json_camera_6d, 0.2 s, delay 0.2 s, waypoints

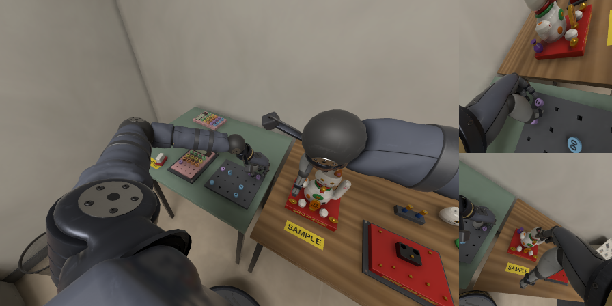R 195 60 415, 0 72 69, 67 -51 53, 96, tips 15 -12 123, 21 106 124, 4 106 125, -13 107 122, -28 104 102. L 129 99 724, 2 72 70, -97 18 -15, 13, tips 15 -27 124, 15 -67 126, 7 -43 74, -10 -41 66, -21 -39 60. Base. Camera 601, 0 -72 -69
{"right": {"position": [0.195, 0.060, 0.415], "rotation": [-0.740, -0.466, 0.486, 0.673, -0.512, 0.534], "gripper": 0.096, "thumb": [0.015, -0.012, 0.123], "index": [0.021, 0.106, 0.124], "middle": [0.004, 0.106, 0.125], "ring": [-0.013, 0.107, 0.122], "little": [-0.028, 0.104, 0.102]}, "left": {"position": [0.129, 0.099, 0.724], "rotation": [0.236, 0.674, -0.700, -0.972, 0.180, -0.153], "gripper": 0.013, "thumb": [0.015, -0.027, 0.124], "index": [0.015, -0.067, 0.126], "middle": [0.007, -0.043, 0.074], "ring": [-0.010, -0.041, 0.066], "little": [-0.021, -0.039, 0.060]}, "base": [0.000, 0.000, 0.000]}

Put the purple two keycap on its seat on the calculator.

{"right": {"position": [0.194, 0.060, 0.415], "rotation": [-0.740, -0.466, 0.486, 0.673, -0.512, 0.534], "gripper": 0.096, "thumb": [0.015, -0.012, 0.123], "index": [0.021, 0.106, 0.124], "middle": [0.004, 0.106, 0.125], "ring": [-0.013, 0.107, 0.122], "little": [-0.028, 0.104, 0.102]}, "left": {"position": [0.130, 0.100, 0.725], "rotation": [0.244, 0.671, -0.700, -0.969, 0.190, -0.156], "gripper": 0.013, "thumb": [0.015, -0.027, 0.124], "index": [0.015, -0.066, 0.125], "middle": [0.007, -0.043, 0.074], "ring": [-0.010, -0.041, 0.065], "little": [-0.021, -0.039, 0.060]}, "base": [0.000, 0.000, 0.000]}
